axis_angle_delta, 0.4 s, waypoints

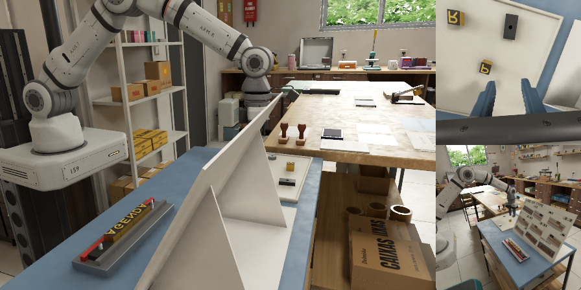R 684 121 95, 0 0 -100, 42 -91 0, 37. Base. Camera 956 -589 364, -45 83 -31, 88 47 -3

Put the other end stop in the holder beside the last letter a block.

position: 7.4 2.0 -2.9; rotation: 0.02 -0.02 -1.00 13.8
